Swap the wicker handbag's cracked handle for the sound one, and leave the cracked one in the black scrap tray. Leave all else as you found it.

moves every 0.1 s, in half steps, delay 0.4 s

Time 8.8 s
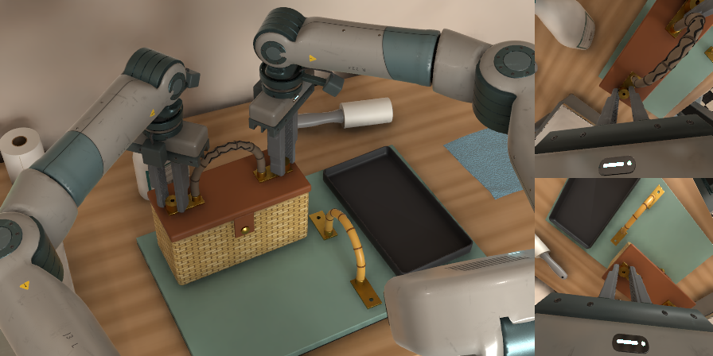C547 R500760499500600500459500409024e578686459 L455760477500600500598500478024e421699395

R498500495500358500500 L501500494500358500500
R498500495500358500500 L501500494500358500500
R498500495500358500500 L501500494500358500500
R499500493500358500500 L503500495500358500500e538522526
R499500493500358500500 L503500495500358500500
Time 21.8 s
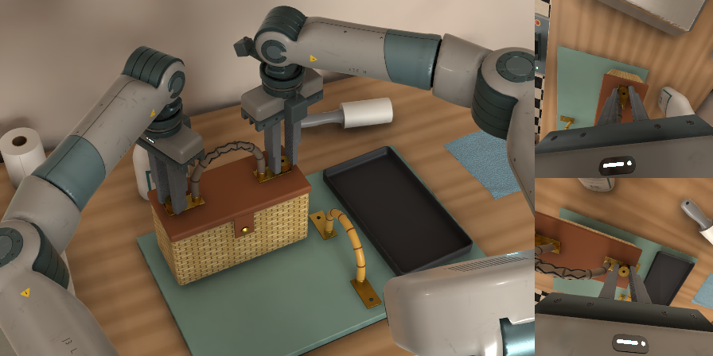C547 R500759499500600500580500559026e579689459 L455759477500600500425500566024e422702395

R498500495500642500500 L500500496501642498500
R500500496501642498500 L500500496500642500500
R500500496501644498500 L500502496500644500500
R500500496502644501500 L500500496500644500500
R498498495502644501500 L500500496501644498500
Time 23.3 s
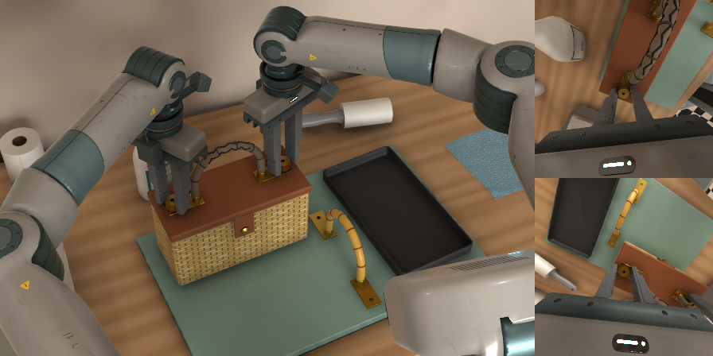C547 R500759499500600500422500437032e578686459 L455759477500600500578500437032e421698395

R500500496500644500500 L500500496500644500500
R500500496500644500500e461506493 L500500496500644500500
R498500495501642498500 L500502496500642500500
R500500496501642498500 L500502496500642500500
R498500495500636500500 L500502496500636500500
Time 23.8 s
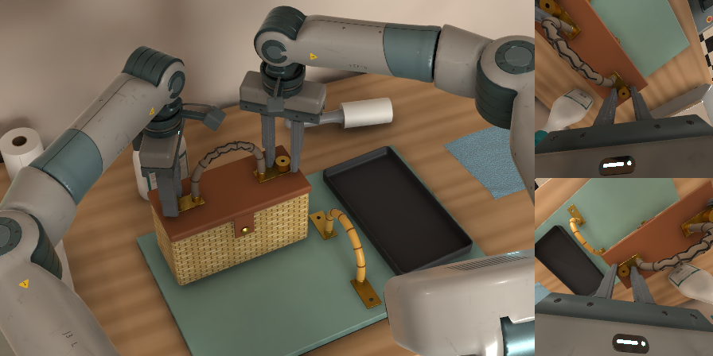C547 R500759499500600500407500538032e578683459 L455759477500600500482500402032e421698395

R500500496500566500500 L500500496500566500500
R500500496500474500468 L502500496500474500468
R500500496500402500500 L502500496500400500500
R500500496500368500500 L500500496500368500500
R500500496500360500500 L500500496500360500500
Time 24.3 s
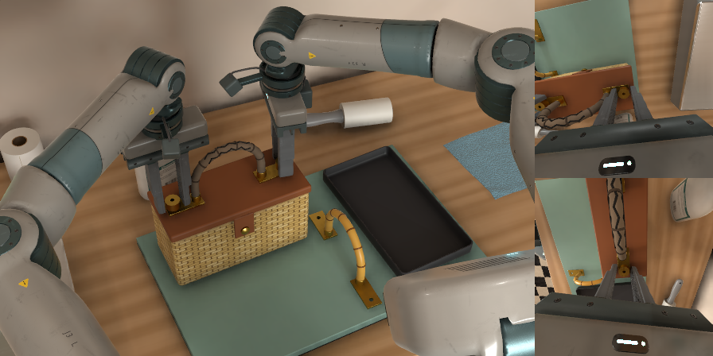C547 R500759499500600500485500599032e578680458 L455759477500600500406500465032e421697395

R500500496500358500500 L500500496500358500500
R500500496500358500500 L500500496500356500500
R500500496500356500500 L500500496500356500500
R500500496500356500500 L500500496500356500500
R500500496500356500500 L500500496500358500500
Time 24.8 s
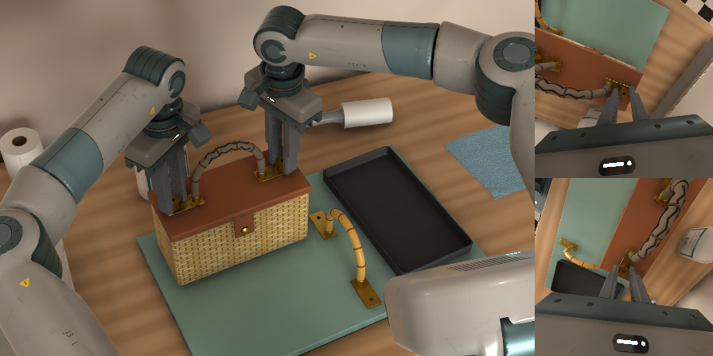C547 R500759499500600500422500563024e578682458 L455759477500600500455500411024e421697395

R500500496500356500500 L500500496500358500500
R500500496500358500500 L500500496500358500500
R500500496500358500500 L500500496500356500500
R500500496500358500500 L500500496500356500500
R500500496500356500500 L501500494500356500500
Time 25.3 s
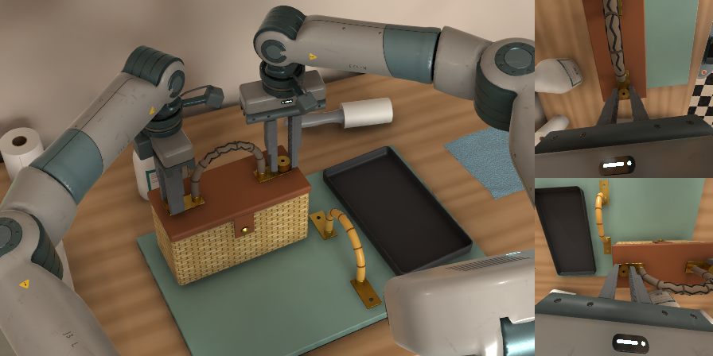C547 R500759499500600500408500462024e578684459 L455759477500600500556500417024e421698395

R500500496500356500500 L501500494500356500500
R500500496500356500500e464520495 L501500494500358500500
R500500496500358500500 L501500494500358500500
R498500495500358500500 L500500496500358500500
R498500495500356500500 L500500496500356500500
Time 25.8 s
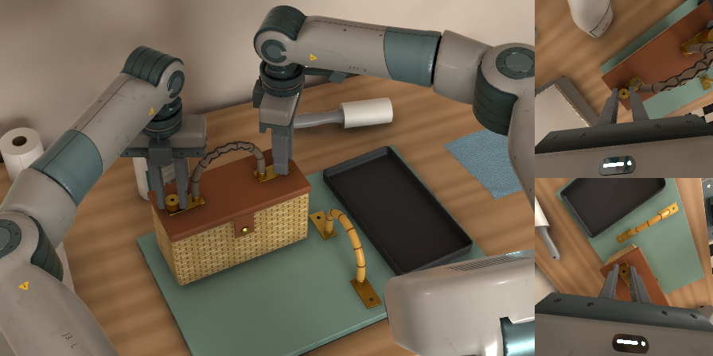C547 R500759499500600500489500401024e579687459 L455759477500600500599500510024e421698395

R498500495500356500500 L500500496498356499500
R498500495500356500500 L502500496500356500500
R500500496500358500500 L502500496500356500500
R500500496500358500500 L502500496500358500500
R500500496500358500500 L502500496500358500500
